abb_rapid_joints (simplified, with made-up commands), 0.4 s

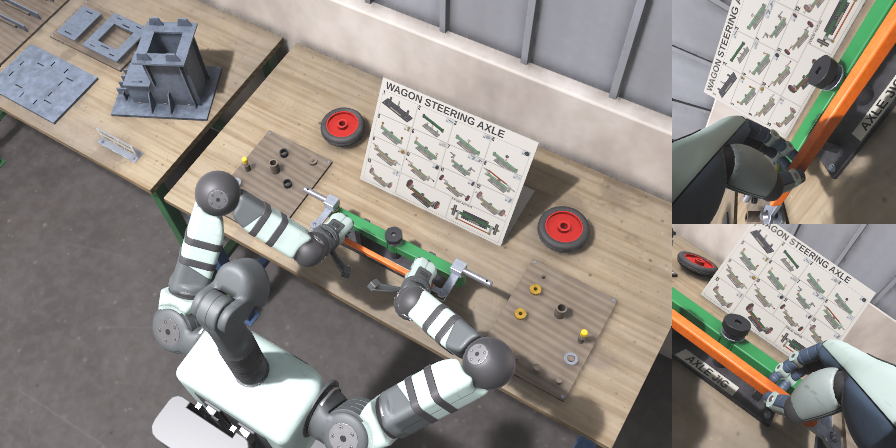R joints 130 40 51 132 41 29 -2, 479 -102 115, 14 33 -93, 99 -1 15, 7, tips 13 29 104, 20 50 105, 6 49 105, -8 36 46. L joints 135 7 53 123 67 16 14, 483 98 117, 13 22 -97, -99 2 -13, 7, tips 12 -29 104, 20 -48 106, 5 -48 105, -8 -37 47. Torso joints 705. Base. Camera -199 -546 1743, 37 36 -86, 54 -83 -11
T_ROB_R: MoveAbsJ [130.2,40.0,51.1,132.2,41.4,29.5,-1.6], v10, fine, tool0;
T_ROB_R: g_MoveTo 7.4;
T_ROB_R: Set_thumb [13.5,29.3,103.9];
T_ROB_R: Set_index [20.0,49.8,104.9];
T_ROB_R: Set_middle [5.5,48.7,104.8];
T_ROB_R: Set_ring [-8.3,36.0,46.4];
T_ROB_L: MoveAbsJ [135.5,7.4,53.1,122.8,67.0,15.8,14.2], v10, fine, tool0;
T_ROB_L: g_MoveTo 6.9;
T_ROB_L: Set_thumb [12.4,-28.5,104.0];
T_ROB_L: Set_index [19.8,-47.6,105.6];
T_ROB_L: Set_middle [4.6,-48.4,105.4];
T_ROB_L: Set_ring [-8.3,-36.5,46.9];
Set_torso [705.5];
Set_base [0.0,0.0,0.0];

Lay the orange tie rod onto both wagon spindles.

T_ROB_R: MoveAbsJ [129.3,40.4,50.6,132.1,40.6,30.4,-2.6], v20, fine, tool0;
T_ROB_R: g_MoveTo 0.0;
T_ROB_R: Set_thumb [14.6,43.3,98.9];
T_ROB_R: Set_index [19.1,44.6,103.2];
T_ROB_R: Set_middle [4.9,41.1,101.1];
T_ROB_R: Set_ring [-8.3,36.0,46.3];
T_ROB_L: MoveAbsJ [134.7,6.8,52.7,122.8,67.0,16.5,14.8], v20, fine, tool0;
T_ROB_L: g_MoveTo 0.0;
T_ROB_L: Set_thumb [14.6,-46.4,97.3];
T_ROB_L: Set_index [18.3,-38.2,101.6];
T_ROB_L: Set_middle [5.0,-40.9,101.9];
T_ROB_L: Set_ring [-8.3,-36.6,46.9];
Set_base [0.2,-0.1,0.0];
